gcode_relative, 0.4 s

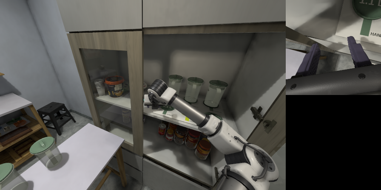R 781 90 1109, 59 13 -79, 23 -97 1, 52. Base. Head 14 29. Camera 258 23 1470, 85 22 -48, 25 -97 0

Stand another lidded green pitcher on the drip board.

G91 G1 X-50.2 Y79.4 Z-18.1 A0.0 B0.6 C9.1 S51.5
